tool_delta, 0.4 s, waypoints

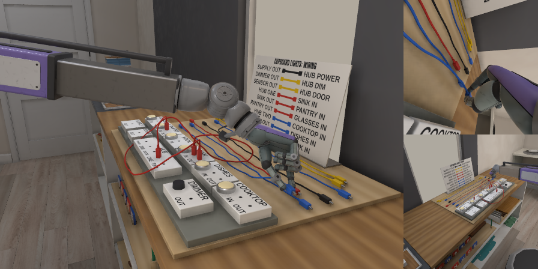R 177 308 622, 13 76 -64, 98 1 21, 0, tips 13 38 122, 16 61 122, 6 34 81, -8 29 69, -16 30 60. Base. Camera 1212, 0 30 95, 100 1 0

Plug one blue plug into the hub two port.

R485449420497537494500t503514495i502489497m501499494r500500496l500501499
